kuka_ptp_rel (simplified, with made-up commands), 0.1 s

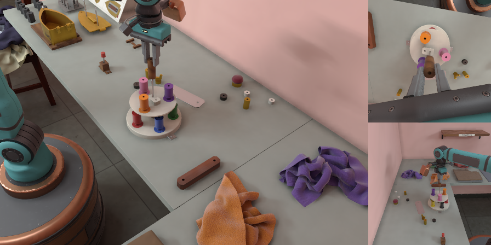R joints 39 -7 98 0 89 -63, 466 -330 245, 0 0 -100, -41 91 0, 21. Base. Camera 28 -1089 817, 44 58 -69, 82 -58 3

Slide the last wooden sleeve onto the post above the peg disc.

PTP_REL {A1 0.02, A2 -0.03, A3 1.01, A4 0.00, A5 -0.98, A6 -0.01}
GRIP(0.0)
